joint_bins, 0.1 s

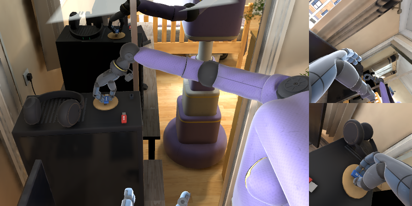R joints 65 53 -41 58 67 -68 -9, 591 -527 1338, 0 0 -100, 100 5 0, 14, tips 17 25 106, 26 55 106, 7 55 106. L joints 32 21 -15 127 66 -55 91, 425 63 1542, -11 -99 13, -98 12 13, 83, tips 17 11 104, 26 -92 107, 7 -92 107. Torso joints 671. Camera 444 391 2008, -3 -80 -61, -100 3 1

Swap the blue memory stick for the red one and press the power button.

127 128 128 129 128 129 129 1 128 128 128 128 128 128 128 128 128 128 128 128 128 128 128 128 255 128 128 128 128 128 128 128 128 128 128
